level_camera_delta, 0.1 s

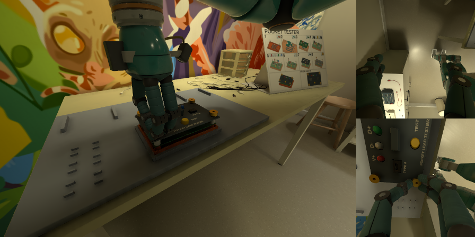R -43 131 189, 3 100 -3, 65 -4 -76, 9, tips 0 -14 145, 12 12 146, -12 12 147. L -557 -180 -146, 0 100 0, 86 0 52, 126, tips 0 75 145, 12 -74 147, -12 -74 147. Base. Head -31 31. Camera 206, 0 51 86, 100 0 0

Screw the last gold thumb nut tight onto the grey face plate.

R502500500500559500491t500511496i500493497m500490496 L500500500 B500500500 E501500
